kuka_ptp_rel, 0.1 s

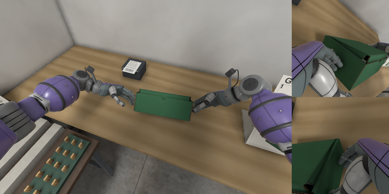R joints 61 29 -35 74 74 -79 52, 526 -99 99, -44 74 -51, 73 -3 -68, 61, tips 15 8 124, 21 85 125, 4 84 126, -13 85 122. L joints 60 44 -47 58 127 -73 6, 484 181 111, -49 -85 -18, -81 37 46, 60, tips 15 -9 124, 22 -85 125, 4 -85 125, -13 -85 122. Torso joints 466. Base. Camera 145 19 570, 63 16 -76, 24 -97 0

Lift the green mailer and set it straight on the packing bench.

R: PTP_REL {A1 0.36, A2 -0.01, A3 0.16, A4 -0.66, A5 0.41, A6 -0.86, A7 0.97}
R: GRIP(62.1)
L: PTP_REL {A1 2.07, A2 -1.88, A3 -0.76, A4 -3.68, A5 -0.50, A6 -2.34, A7 0.45}
L: GRIP(66.2)
